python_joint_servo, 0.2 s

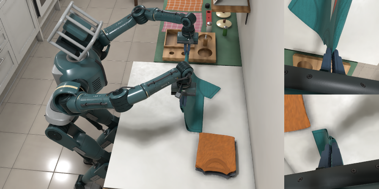R joints 115 19 -104 55 112 -99 -56, 577 -159 996, 1 0 -100, -100 0 -1, 5. L joints 118 27 -109 57 114 -99 -63, 574 236 995, -1 0 -100, -100 0 1, 5. Torso joints 248. Base. Camera 603 -1290 2177, -14 70 -70, 99 14 -5
right.servo_j([2.009, 0.330, -1.810, 0.953, 1.955, -1.733, -0.969])
right.gripper.move(0.005)
left.servo_j([2.055, 0.477, -1.905, 0.992, 1.982, -1.730, -1.092])
left.gripper.move(0.005)
torso.move(0.248)
base.move(0.000, 0.000, 0.000)

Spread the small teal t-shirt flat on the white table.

right.servo_j([2.009, 0.330, -1.810, 0.955, 1.954, -1.732, -0.968])
right.gripper.move(0.007)
left.servo_j([2.053, 0.476, -1.905, 0.990, 1.981, -1.730, -1.093])
left.gripper.move(0.007)
